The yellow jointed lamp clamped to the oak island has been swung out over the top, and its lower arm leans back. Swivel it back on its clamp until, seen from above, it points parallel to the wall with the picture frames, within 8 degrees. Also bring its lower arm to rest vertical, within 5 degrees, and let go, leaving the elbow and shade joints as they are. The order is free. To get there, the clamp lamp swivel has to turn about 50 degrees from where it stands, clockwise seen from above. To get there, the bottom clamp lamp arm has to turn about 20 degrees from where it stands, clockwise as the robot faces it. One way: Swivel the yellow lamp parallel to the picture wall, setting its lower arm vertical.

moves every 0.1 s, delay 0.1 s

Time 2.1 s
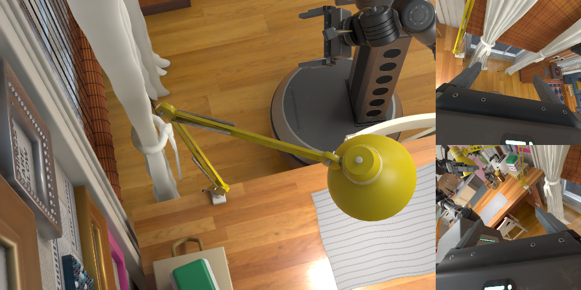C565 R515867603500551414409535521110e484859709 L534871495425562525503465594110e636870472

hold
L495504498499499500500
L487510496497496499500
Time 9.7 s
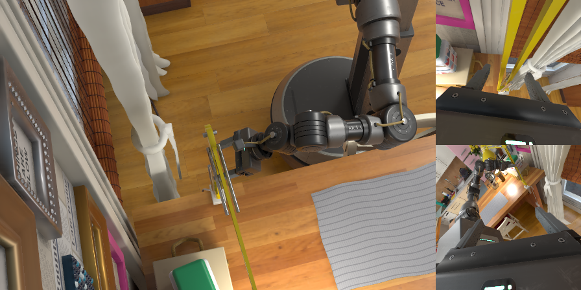C565 R515867603500551414409535521110e484859709 L480930441421561497494498600082e589910455

L534483504500494500500e519508503
L538482505500494499500e522502502
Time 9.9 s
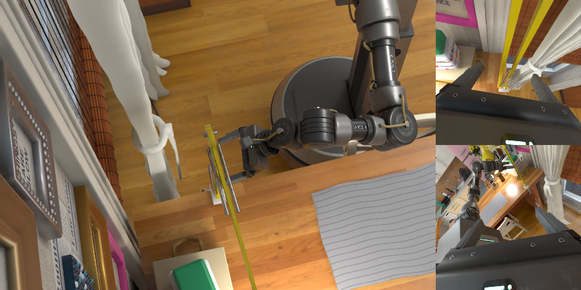C565 R514867603500551414409535521110e484859710 L484928441421561494491498600110e592914456

L537483506500495499500e521500502
L529486505500495500500e518498502
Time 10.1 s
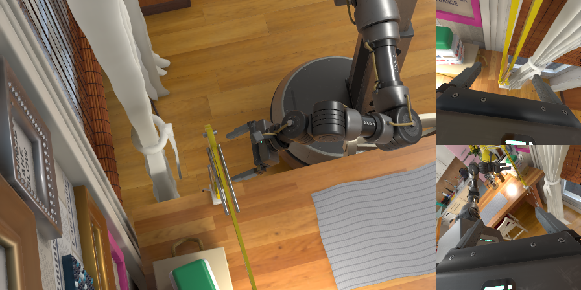C565 R514867603500551414409536521110e484859710 L491925442421561491487498599110e596915456

L520491504500496500500e515495501
L509496502
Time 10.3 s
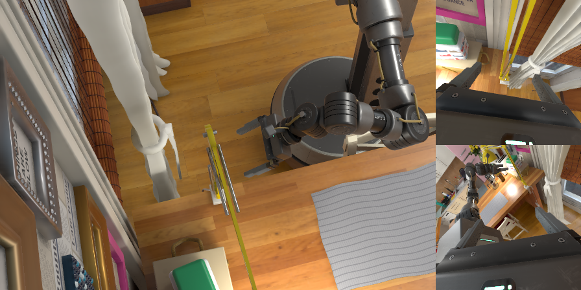C565 R515867603500551414409535521110e484859709 L498922444421561488484498599110e599915457

hold
L500499501
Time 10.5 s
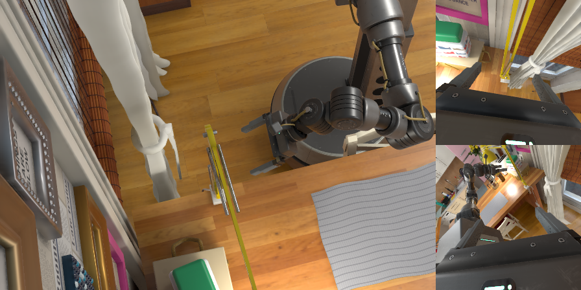C565 R515867603500551414409535521110e484859709 L500921444422561487482498598110e602914457

hold
hold
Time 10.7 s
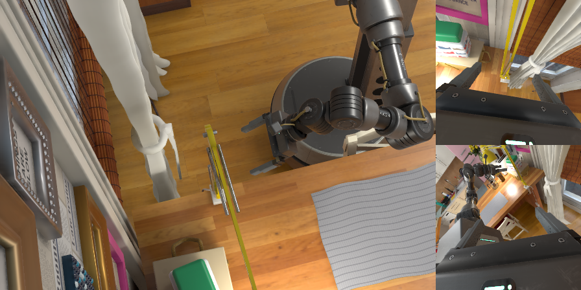C565 R514867603500551414409535521110e484859709 L500921444422561487482498598110e602914457

hold
hold
